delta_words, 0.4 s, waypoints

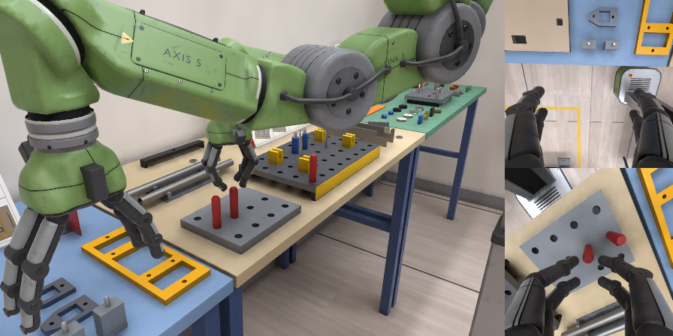R -52 359 812, 0 100 0, -93 0 -36, 27, tips 18 -22 146, 18 22 146, -18 21 146, -18 -22 146. L -178 269 364, 0 100 0, 63 0 78, 126, tips 18 74 147, 18 -74 147, -18 -74 147, -18 74 147. Base. Camera 1322, 0 38 93, 100 1 0

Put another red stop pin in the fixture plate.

R down 17 tipaway 0 open 1t500499500i500500500m500500500r500500500 L right 0 B500500500
